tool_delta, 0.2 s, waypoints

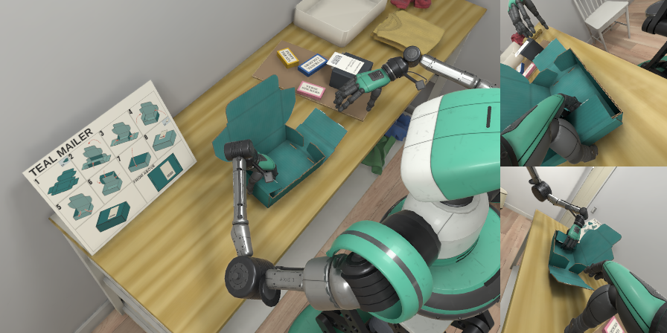R 346 1029 979, -32 94 -13, -89 -35 -31, 96, tips 15 -12 123, 21 106 124, 4 106 125, -13 106 121, -28 105 102. L 45 1126 746, -13 98 -13, -74 -19 -65, 61, tips 15 -8 124, 21 -85 125, 4 -83 125, -13 -80 121, -27 -87 109. Base. Camera 1149, 1 81 59, 100 -1 0

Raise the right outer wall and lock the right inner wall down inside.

R499500501500500500500t500500501i500500500m500500500r500500500l500500501 L499501509497500500499t501498500i499500500m500499500r500500500l501500500 B500500500
